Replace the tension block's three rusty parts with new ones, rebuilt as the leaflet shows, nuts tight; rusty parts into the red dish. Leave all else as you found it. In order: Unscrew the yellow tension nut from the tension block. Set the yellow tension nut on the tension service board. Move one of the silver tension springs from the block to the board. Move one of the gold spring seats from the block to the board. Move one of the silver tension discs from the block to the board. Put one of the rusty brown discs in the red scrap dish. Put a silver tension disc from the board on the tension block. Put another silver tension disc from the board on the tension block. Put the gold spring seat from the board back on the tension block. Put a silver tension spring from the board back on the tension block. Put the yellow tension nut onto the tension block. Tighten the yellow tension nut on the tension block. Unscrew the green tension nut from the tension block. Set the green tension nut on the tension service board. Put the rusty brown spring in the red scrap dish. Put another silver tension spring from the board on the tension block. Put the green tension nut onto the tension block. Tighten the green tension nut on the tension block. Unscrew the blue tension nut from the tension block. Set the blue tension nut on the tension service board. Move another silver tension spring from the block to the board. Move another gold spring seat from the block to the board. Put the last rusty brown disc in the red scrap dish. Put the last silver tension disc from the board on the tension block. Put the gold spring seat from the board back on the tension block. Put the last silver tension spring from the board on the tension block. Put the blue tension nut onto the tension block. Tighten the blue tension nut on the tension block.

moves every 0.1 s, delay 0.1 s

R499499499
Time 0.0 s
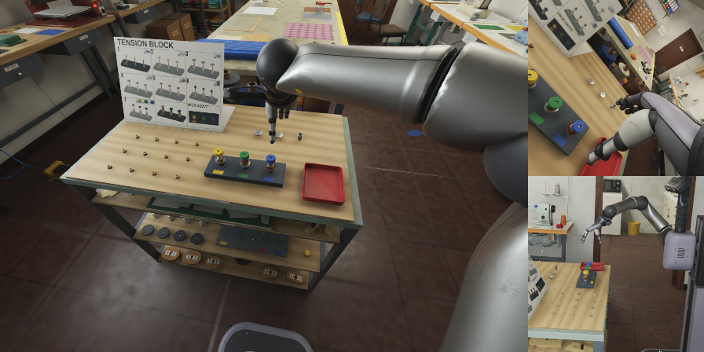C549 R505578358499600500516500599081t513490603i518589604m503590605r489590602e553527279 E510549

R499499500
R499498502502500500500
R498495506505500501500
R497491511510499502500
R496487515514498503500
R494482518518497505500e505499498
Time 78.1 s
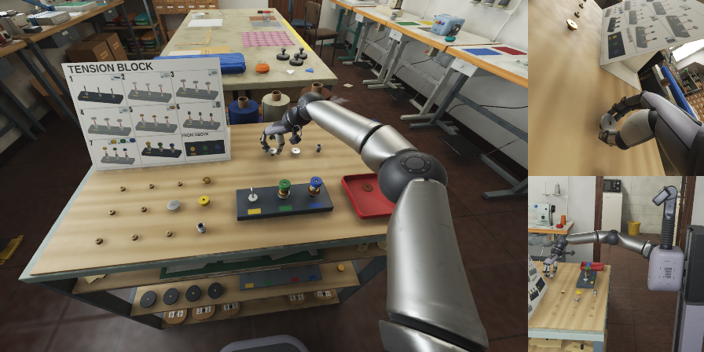C547 R505612385498600501412498547026t513519605i520558606m505558605r492534549e558564309 E493547

R494479479500498500500
R491475466500496500500
R487474455500496500500r499501499
R486475447500495500500t501509498e529478479
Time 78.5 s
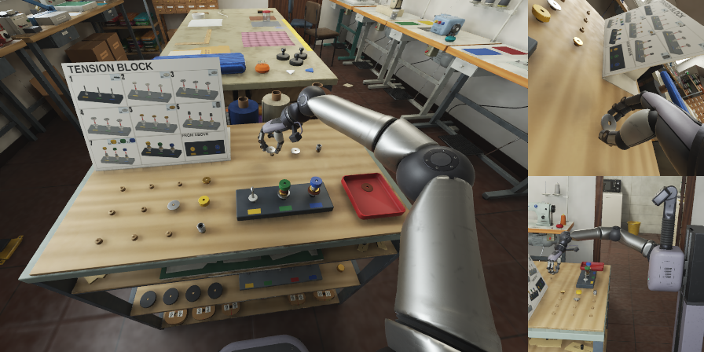C547 R502605376498600501410498544026t513519605i520558606m505558605r492535548e564557304 E493547

R484477443500495500500t501510498i499494498m500497499e528481478
R484478441500495500500t501511497m500496499
R483480441500495500500t501511497i499493498r500501500
R484483441499495500500t501512497
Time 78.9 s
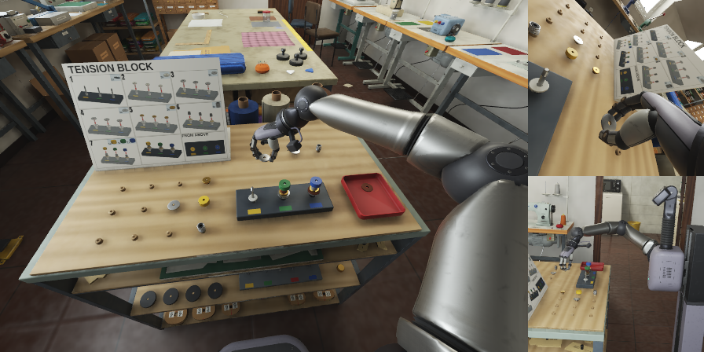C547 R497597356498600501408498539026t513520604i520558605m505558605r491536547e573551297 E493547

R485487445499495500500
R486490450499495500500
R488495458499495500500t501511498
R490500467500494500500
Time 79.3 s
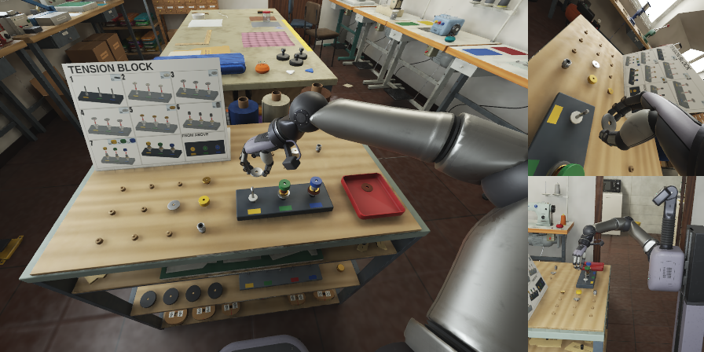C547 R493594338498600501406498533026t513520604i520558605m505558605r491536547e577546291 E493547

R493504477500495500500
R496507487t501510498i499494499e503505500
R498506494499498500500t501508499m500497499
hold
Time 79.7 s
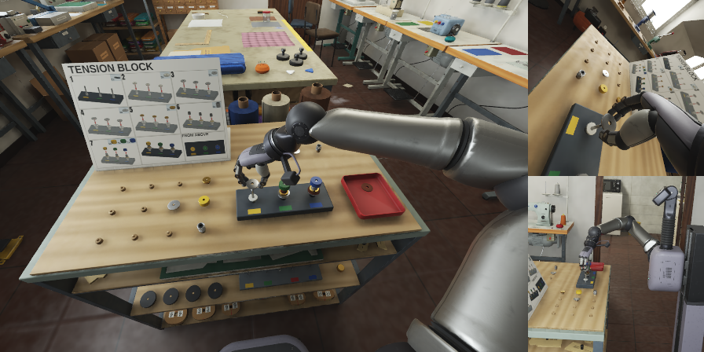C547 R492595333498600501404498530026t513519604i520558606m505558605r491536547e579547291 E493547

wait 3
R499500500
hold
R498501501
hold
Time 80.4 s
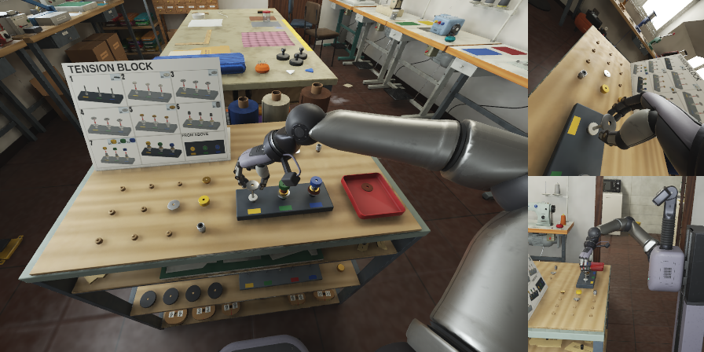C547 R492596333498600500404498529026t513519605i520558606m505558605r491536547e579547291 E493547

Rt501508498i499495498m500498499r500499501
hold
Ri499495499
hold
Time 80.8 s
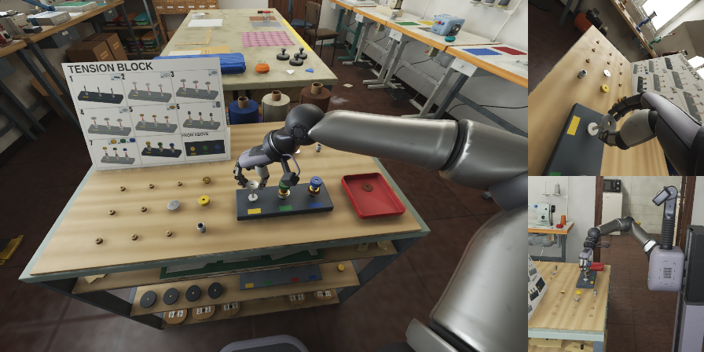C547 R491596334498600500404498529026t513519605i520558605m505558605r491536548e579547291 E493547

hold
R499500499r500500499
R499501500
R499502500
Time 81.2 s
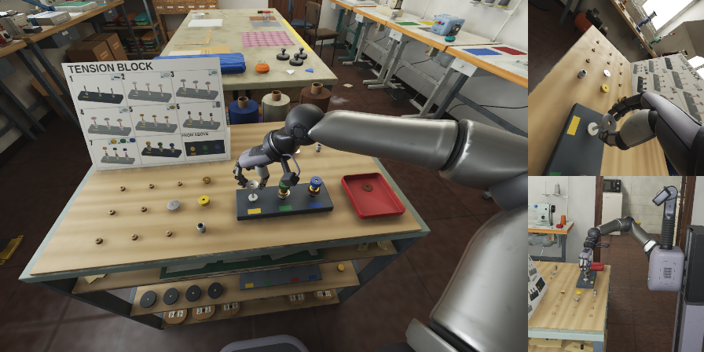C547 R491596334498600500404498529026t513519604i520558606m505558605r491536547e579547291 E493547

R499502500
R499503499
R499503499
hold
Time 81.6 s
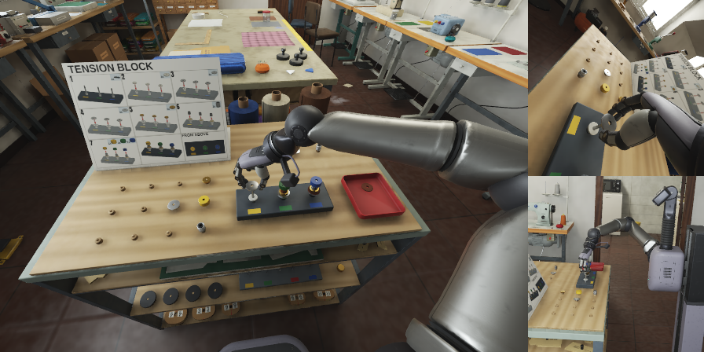C547 R491597334498600500404498529026t513519604i520558606m505558605r491535547e578547291 E493547

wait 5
R499499499
hold
hold
R499502499
R499505499
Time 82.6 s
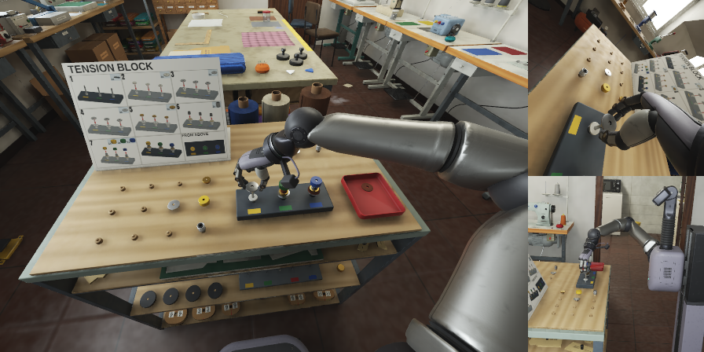C547 R491598334498600500404498529026t513519604i520558606m505558605r491535547e579547291 E493547

R499509499
R499511499
R499512499
R499512499
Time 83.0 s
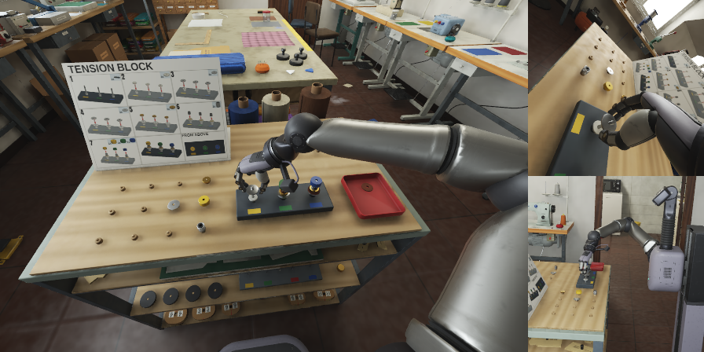C547 R491601333498600500404498529026t513519604i520558606m505558605r491535547e579548292 E493547

R499513499
R499512499
R499511499
R499508499t502506499i499496499m500498500
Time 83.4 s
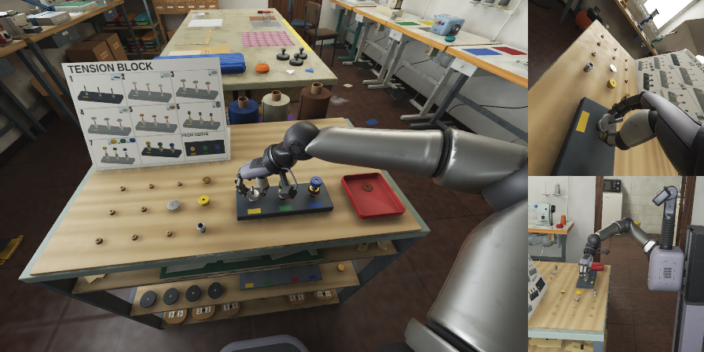C547 R491606333498600500404498529026t513519604i520558606m505558605r491535547e578549292 E493547

R499505500t501502500i500499500m500499500
Rt500499500i500501500m500501500
Rt499498500i500502500m500502500
Rt499497500i500503500m500504500
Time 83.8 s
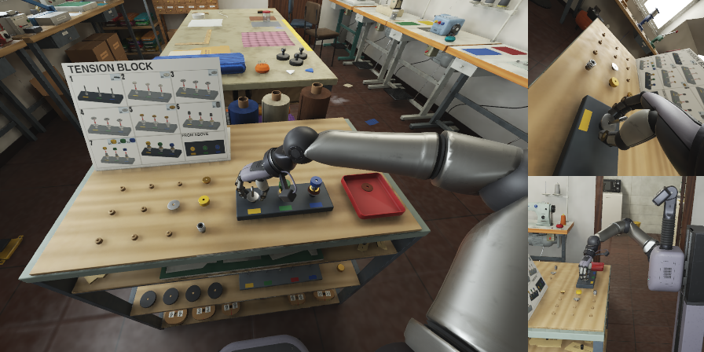C547 R491607334498600500404498529029t513517605i520559606m506559605r491535547e578550293 E493547

Rt500496500i500504500m500505500
Rt500496500i500506500m500505500r500499504
Rr501498505
Rm500502500r501498505
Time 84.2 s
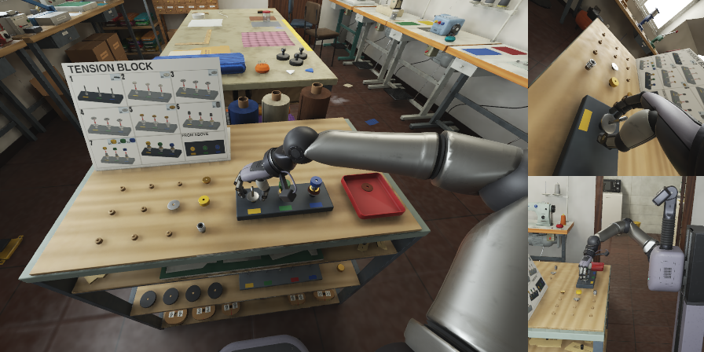C547 R491607334498600500404498529039t513514605i520565606m506565605r491534550e578550293 E493547

Rr500499505
hold
hold
R499494499
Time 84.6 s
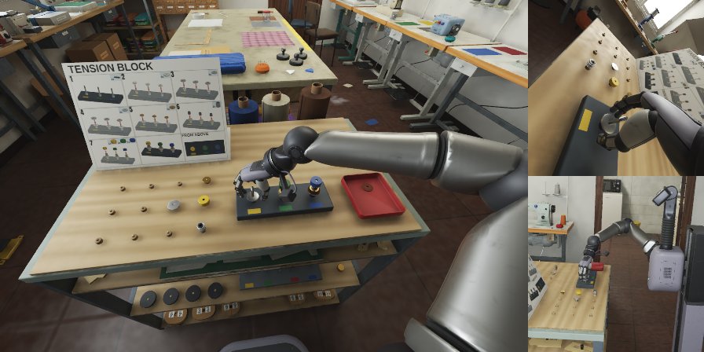C547 R491607334498600500404498529040t513513605i520566606m506565605r491533555e578550293 E493547

R499488499500499500500
R499477499501498500500
R499469499500497500500
R496468499500497500500
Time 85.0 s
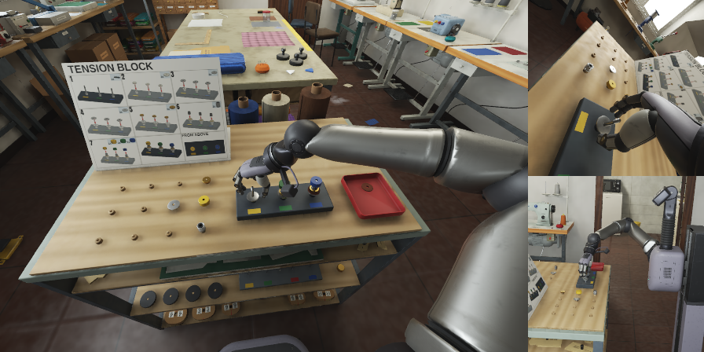C547 R491601334498600501404498527040t513513605i520566606m506565605r491533555e579548292 E493547

R491472499500497500500
R478483499500497500500
R465492499500497500500e474493515
R451502498500497499500e462493521
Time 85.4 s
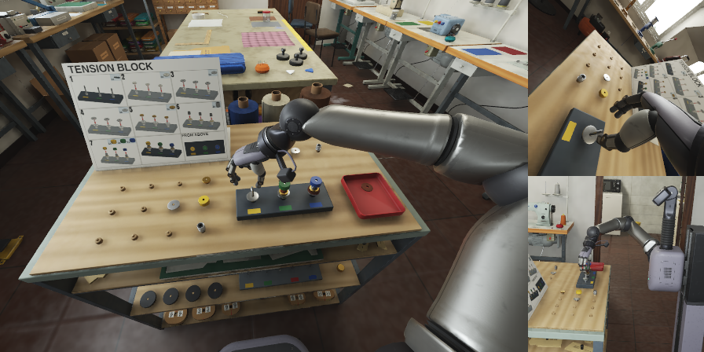C547 R485594333498600500403498524040t513513605i520566606m506565605r491533555e574545294 E493547

R442508498500496500500
R437513497500496500500
R436516497
R437519497501497500500
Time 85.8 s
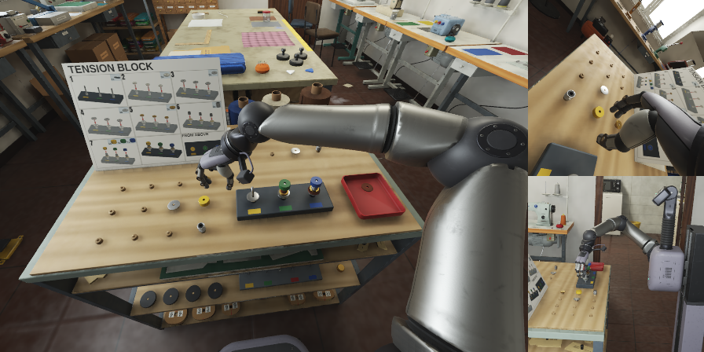C547 R466598333499600500402499520040t513513605i520566606m506565605r491533555e557543301 E493547

R440520497501497501500
R446521497501497501500e452512513
R454520498500497501500
R464519498500497500500
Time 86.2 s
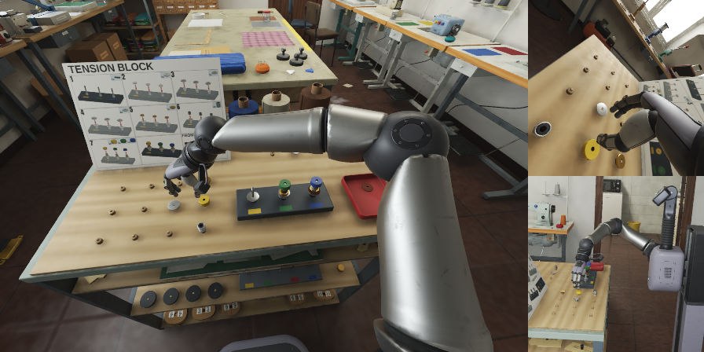C547 R447605332498600500401498516040t513513605i520566606m506565605r491533555e539547306 E493547

R473517499500497500500
R482513499
R490510499501498501500
hold
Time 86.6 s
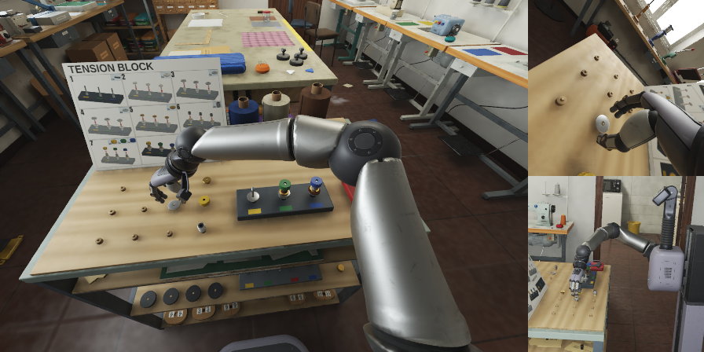C547 R439610332498600500401498513040t513513605i520566606m506565605r491533555e532550307 E493547

R498503499
hold
hold
hold
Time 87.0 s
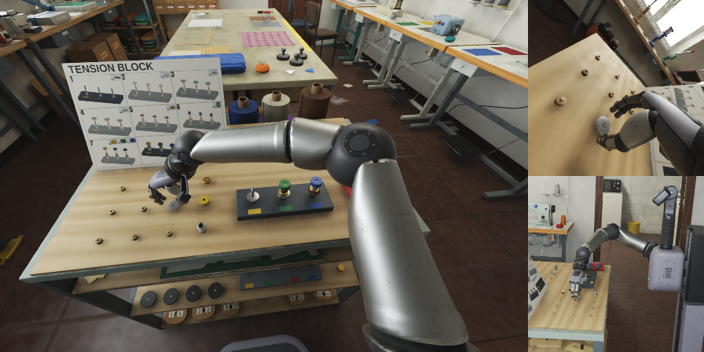C547 R439611332498600500401498512040t513513605i520566606m506565605r491533555e532551307 E493547

hold
hold
hold
R501499499
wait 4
R500503499
R500507499
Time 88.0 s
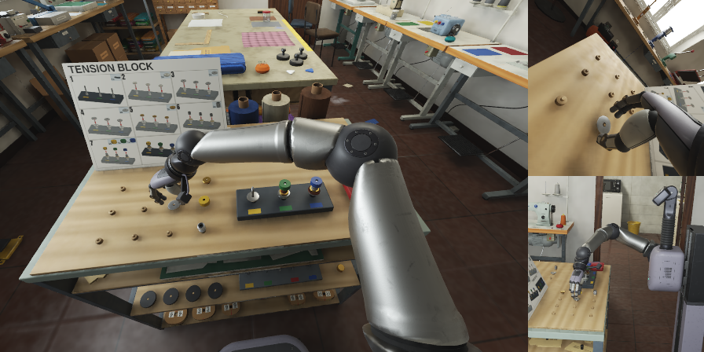C547 R439611331498600500401498512040t513513605i520566606m506565605r491533555e532551307 E493547

R500510499
R499510500
R499507500
R499504500
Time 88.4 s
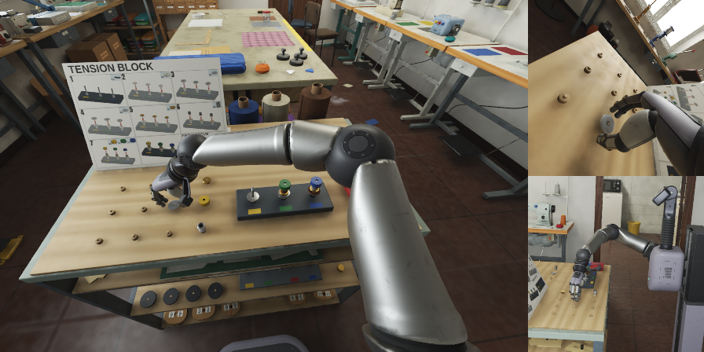C547 R439614332498600500401498512040t513513605i520566606m506565605r491533555e531552308 E493547

hold
R500501499
R500500499t500505500i500495500m500496500
Ri500494500m500495500
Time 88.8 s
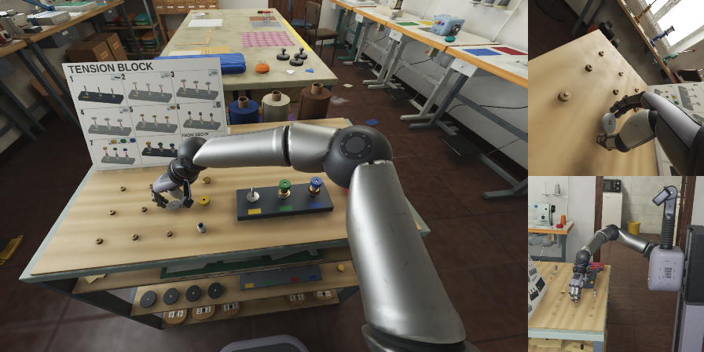C547 R439615332498600500401498512040t513513605i520566606m506565605r491533555e531552308 E493547

Rt500505500i500494500m500495500
Rt500505500i500494500m500495500
Rt500504500m500496500
Rt500502499i500497499m500499499
